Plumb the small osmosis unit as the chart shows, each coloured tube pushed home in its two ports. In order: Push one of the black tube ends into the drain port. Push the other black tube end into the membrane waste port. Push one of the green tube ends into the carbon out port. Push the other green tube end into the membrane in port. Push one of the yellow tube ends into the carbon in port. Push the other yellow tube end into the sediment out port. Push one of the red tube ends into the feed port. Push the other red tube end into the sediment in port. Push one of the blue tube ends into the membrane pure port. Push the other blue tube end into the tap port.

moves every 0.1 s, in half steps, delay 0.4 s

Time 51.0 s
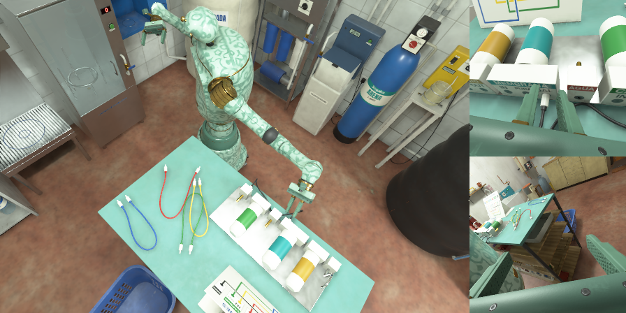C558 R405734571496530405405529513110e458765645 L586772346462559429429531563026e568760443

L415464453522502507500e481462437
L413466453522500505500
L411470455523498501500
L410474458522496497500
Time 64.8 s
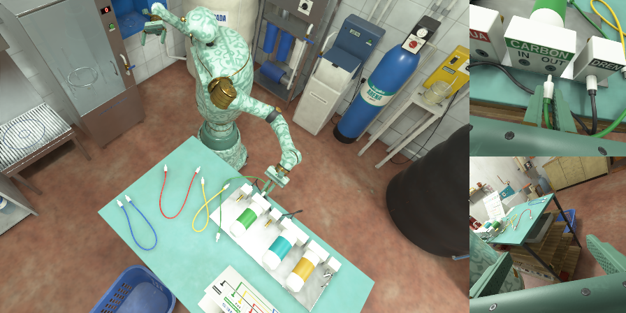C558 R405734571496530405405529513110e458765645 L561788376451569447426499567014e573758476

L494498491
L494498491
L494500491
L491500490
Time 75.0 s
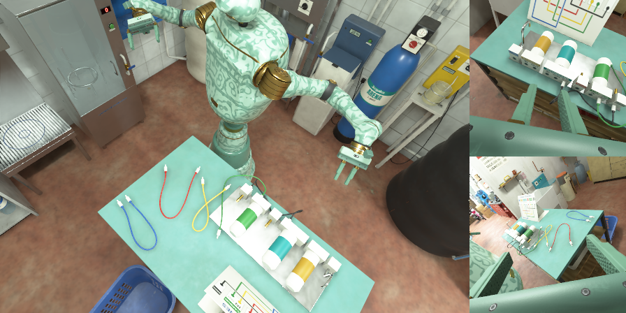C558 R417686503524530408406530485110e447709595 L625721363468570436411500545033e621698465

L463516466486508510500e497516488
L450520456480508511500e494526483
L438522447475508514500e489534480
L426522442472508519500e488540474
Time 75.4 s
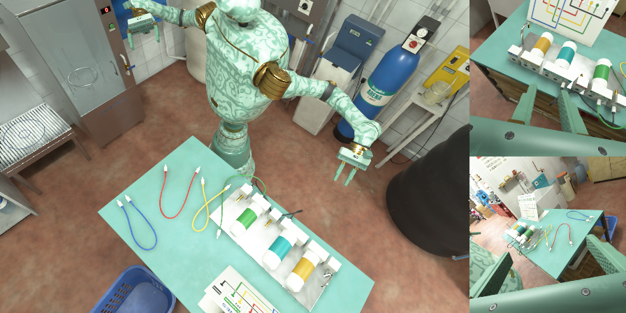C558 R417686503524530408406529485110e447709595 L623722362467568435411500545033e621700465

L417520436468506522500e483546471
L409518431467502526500e480548468
L405516430468496528500e475552463
L403516431470490530500e470554460
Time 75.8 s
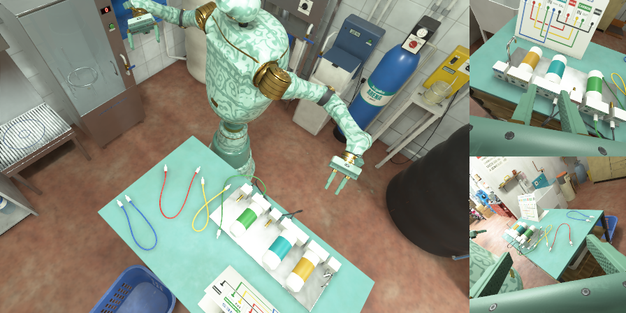C558 R417686503524530408406529485110e447709595 L615726354458558430414499550033e620705461

L403516431474484529500e465554457
L404522435480480529500e463552455
L404528441488476528500e460550452
L403538447497474523500e455546451
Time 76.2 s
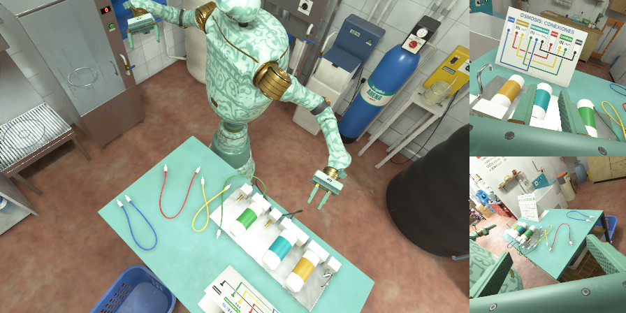C558 R417686503524530408406529485110e447709595 L593731338448528420416496553033e615715454

L401548458507474519500e455540449
L398558469514474515500e455534449
L394568480522478507500e455530449
L396568494527482500500e457524449
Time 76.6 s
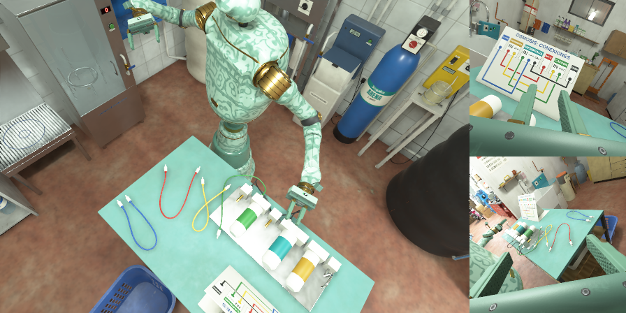C558 R417686503524530408406529485110e447710595 L572736323456505410411484543033e607726444

L397570508531486493500e459518450
L400568520534492486500
L406564529533498482500
L416558535530502480500e465508459
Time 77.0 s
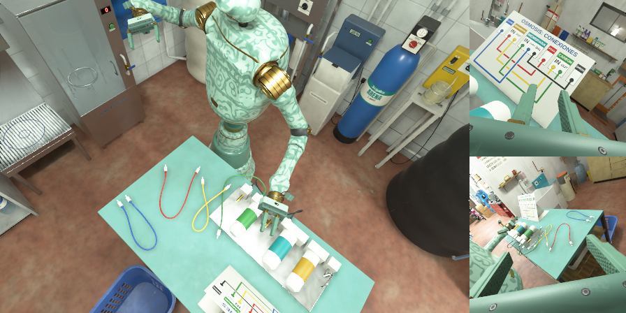C558 R417686503524530408406529485110e447709595 L549747316473509404407471524033e596735433

L427548538527504477500e470504460
L439540539525506476500e473502465
L451532536522508478500e477500471
L462526532518508481500e480500476
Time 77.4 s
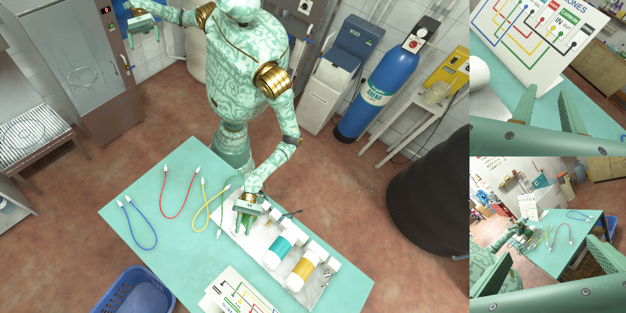C558 R417686503524530408406529485110e447709595 L530761319481530406404475511033e587739423

L473518525513506485500e483500481
L481512517509504487500e488500486
L490506511506504492500
hold
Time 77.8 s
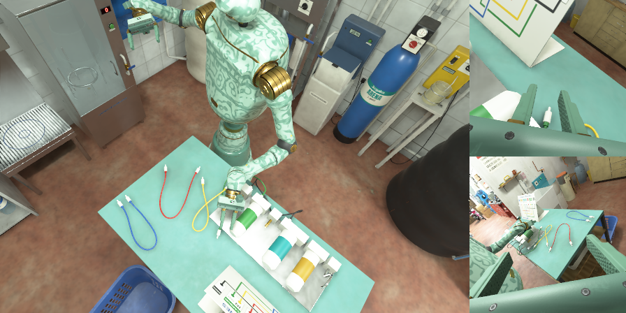C558 R417686503524530408406529485110e447709595 L513772328485551415401491512033e581740416

L500500500
hold
hold
L497520497504498499495
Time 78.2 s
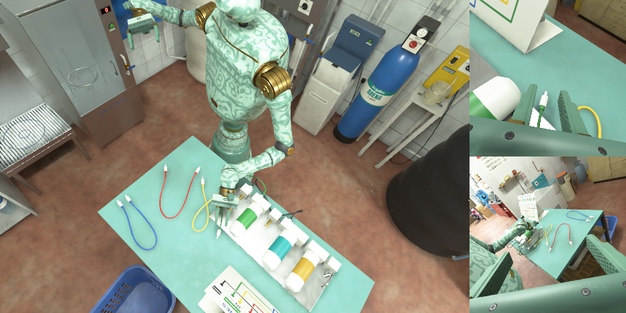C558 R417686503524530408406530485110e447710595 L509775332488559420401500515033e578740413

L496542491510494500500
L495554489514494499500
L495556489514494499500
L499546486
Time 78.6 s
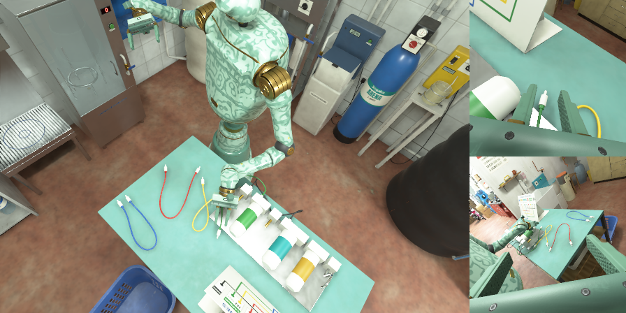C558 R417686503524530408406529485110e447710595 L509775332488559420401500515033e578739413

L499534486504498499500
L500524490
L501518496
L501514498
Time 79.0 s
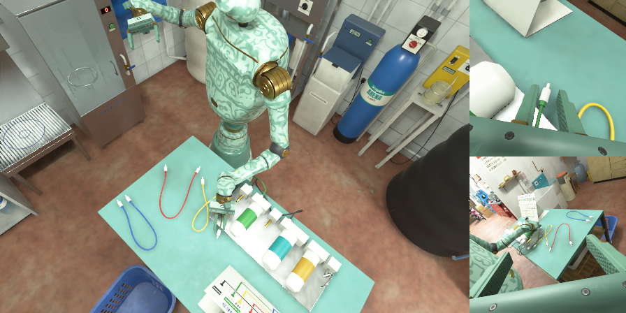C558 R417686503524530408406530485110e447710595 L508787330492566426401500511028e572740411

L500510500
L500508500
L500506500
L500506500
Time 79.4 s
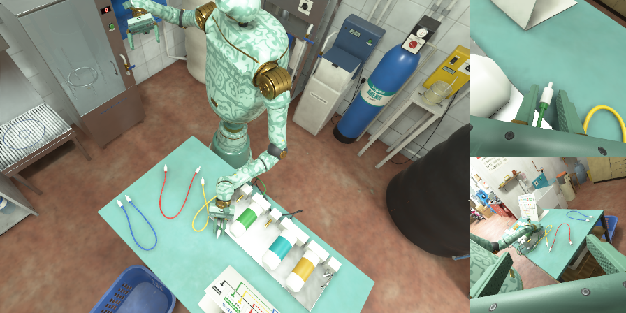C558 R417686503524530408406530485110e447710595 L508792328493567426401500510028e570740409

hold
hold
L500506500502500500472
hold
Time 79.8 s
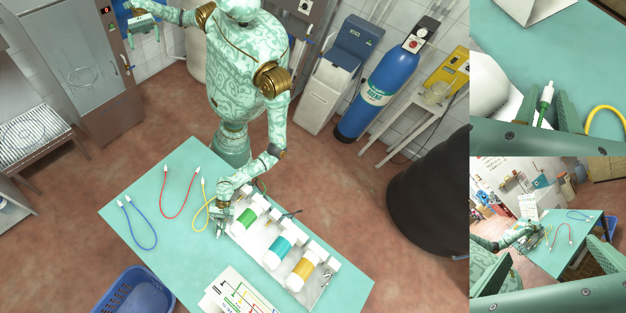C558 R417686503524530408406529485110e447709595 L508793328492567426401500510027e569740409

hold
hold
hold
hold
L502498500
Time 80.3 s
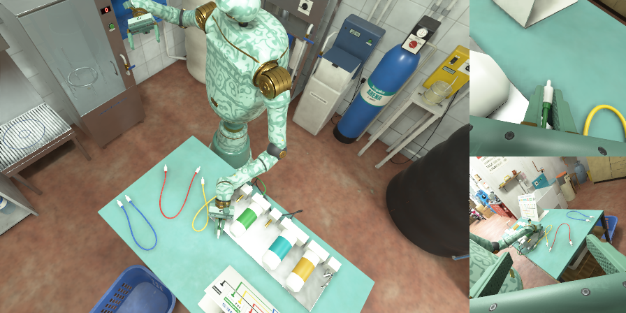C558 R417686503524530408406529485110e447710595 L507793328493567426401500510014e569740409

L502486501500502500500
L504462507497506503500
L510440516493512504500
L518424531487522507500
L525416543482532510500e609458515
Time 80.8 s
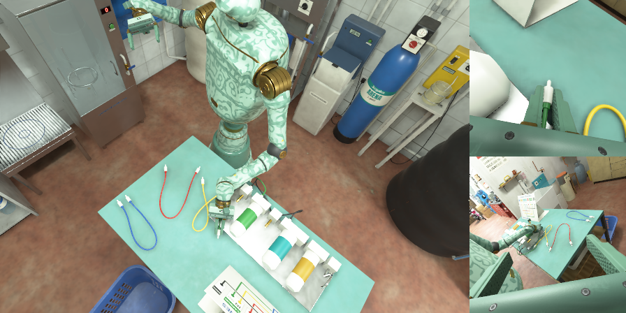C558 R417686503524530408406530485110e447710595 L508793328492567426401500511014e569740409

L531414554479540513500e623442522
L533418562477542516500e620430531
L535420568473538517500e606430549
L541422568471534517500e590438573
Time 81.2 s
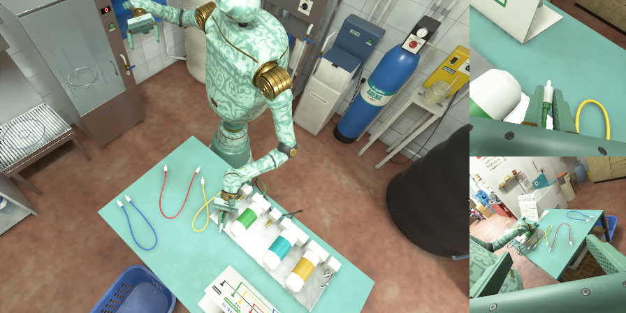C558 R417686503524530408406530485110e447710595 L511779333480561423403497523014e581737410

L552428564472526519500e569452607
L563438559472520519500e544470640
L578456551475514514500e512488662
L590474542480510509500e480504667
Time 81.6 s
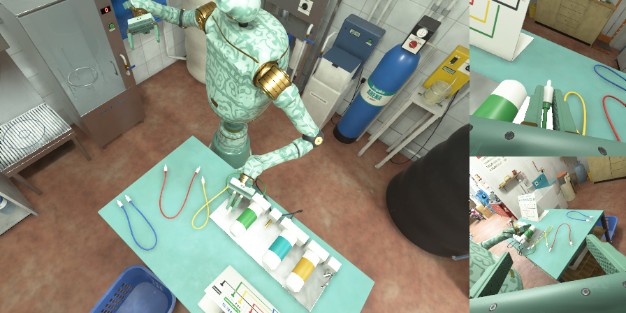C558 R417686503524530408406529485110e447710595 L518761346452544424414494551014e606723417

L599492534485506506500
L605506526488502503500
L607514520
L609520515496500499500
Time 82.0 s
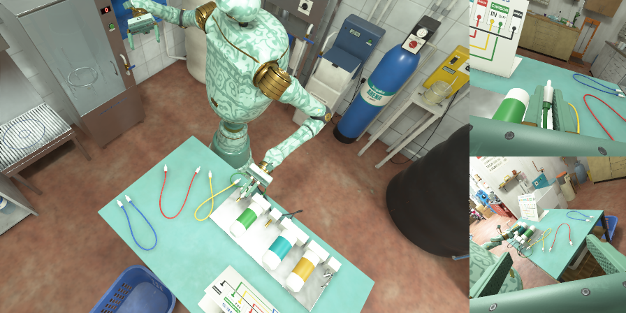C558 R417686503524530408406530485110e447709595 L533750358438524425423495563014e616715444

L610524511
L607528507497500497500
L606530503499500494500
L605532500501500494500
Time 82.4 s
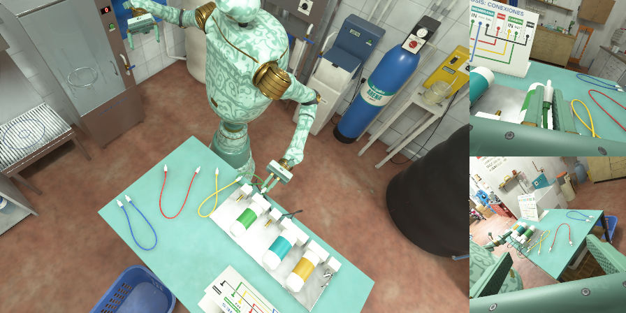C558 R417686503524530408406529485110e447710595 L556751364436518425424498565014e608717469

L603536492504500493500
L600540480508500490500
L593544466513500487500
L585550451519500485500
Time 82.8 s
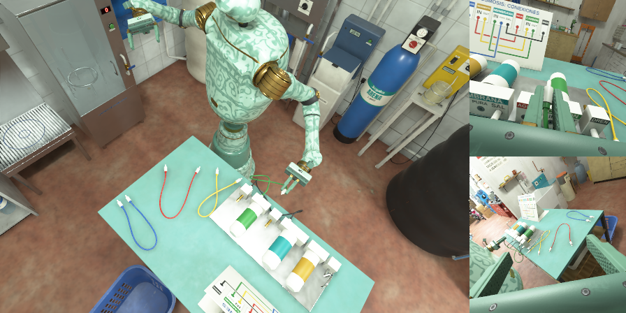C558 R417686503524530408406530485110e447710595 L579757365436518425424501565014e607716472

L571554434522500482500
L556558423524498480500
L537562421524498480500
L523562425522498482500
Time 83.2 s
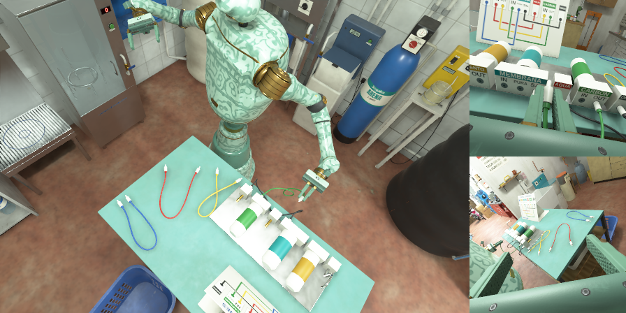C558 R417686503524530408406529485110e447710595 L600766360437528428425502566014e614715461

L510556440518498488500
L500546459510498491500
L494532477505498495500
L495520489
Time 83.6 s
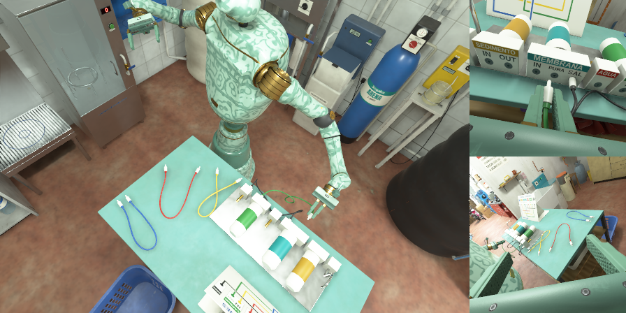C558 R417686503524530408406529485110e447710595 L611779344441547434425500567014e618713438

L497510495501500498500
hold
hold
hold
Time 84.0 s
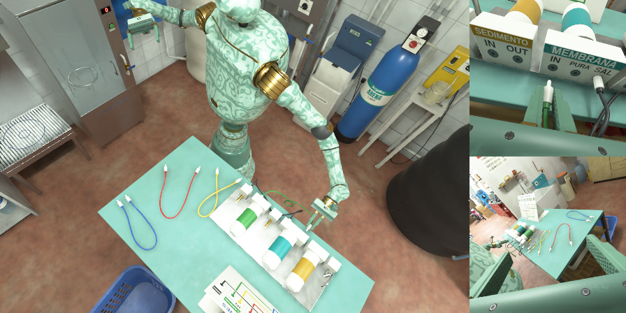C558 R417686503524530408406530485110e447710595 L611787336445554437425499566014e615716424

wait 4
L495498497
L493498496
L492498494498502500500
L492498492
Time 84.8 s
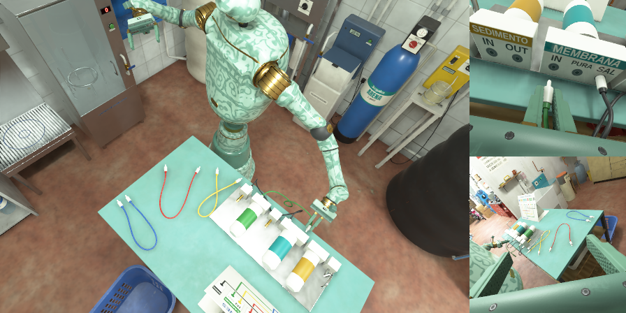C558 R417686503524530408406529485110e447710595 L611788336445555437425500566014e614716423

L490500492
L490500494
L492498494
L492498494
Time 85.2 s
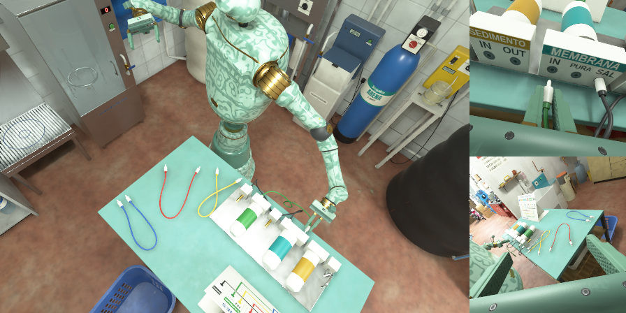C558 R417686503524530408406529485110e447710595 L609788335445555437425500566014e614717422

L492498492
L492498492
L492500492
L494500491
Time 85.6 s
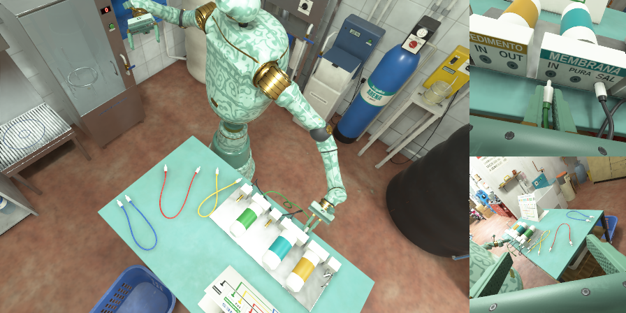C558 R417686503524530408406529485110e447710595 L607788333444554437425500566014e613717422

L494500491
L494498491
L492498492
L489500490
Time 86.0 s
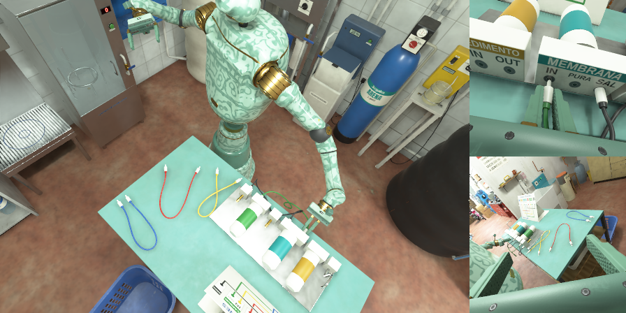C558 R417686503524530408406529485110e447710595 L605788331444554437425500566014e613717421

L489500488
L488500486
L488500486
L486500485
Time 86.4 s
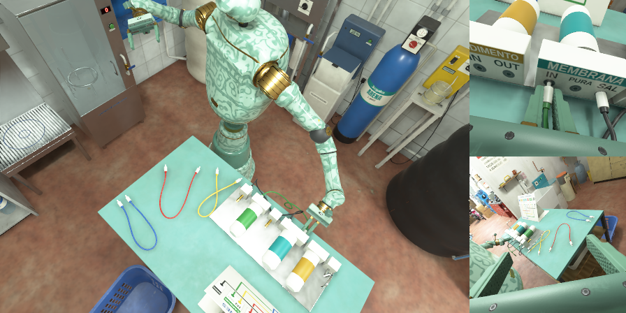C558 R417686503524530408406529485110e447710595 L605788330445555437425500566014e612717420

L486500483
L483500481
L483500481
L486500483
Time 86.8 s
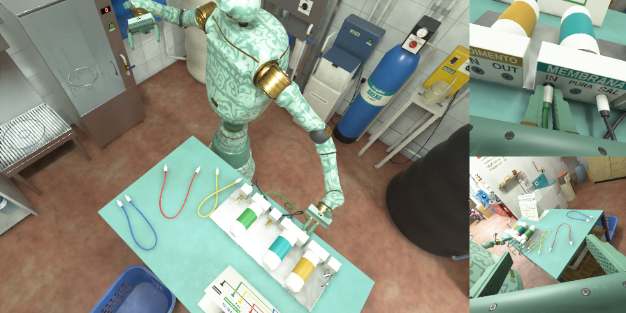C558 R417686503524530408406529484110e447710595 L604788329445555437425500566014e612717419

L488500486
L489500488
L489500488
L489500488
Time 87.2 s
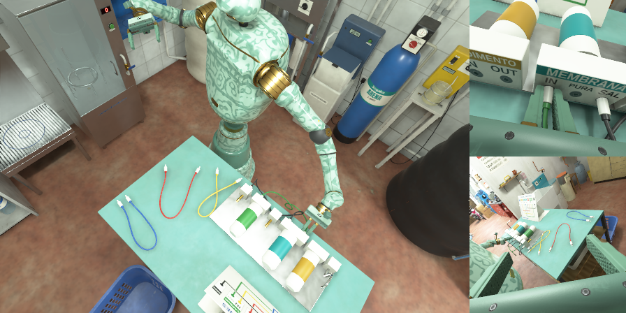C558 R417686503524530408406529484110e447710595 L603788328445555438425500566014e612717418

hold
hold
L489500490
L492500494
L497500497
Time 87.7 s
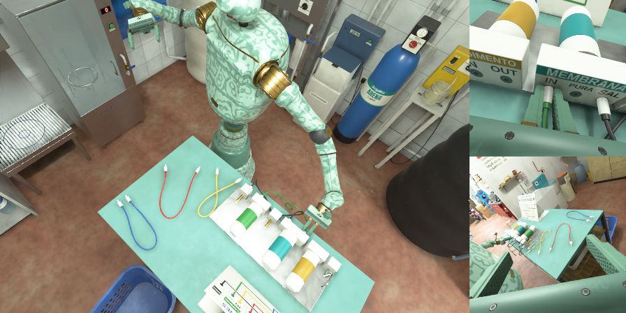C558 R417686503524530408406529485110e447710595 L603788328445555438425500566014e612717418

L500500502
L503500503
hold
L501500504
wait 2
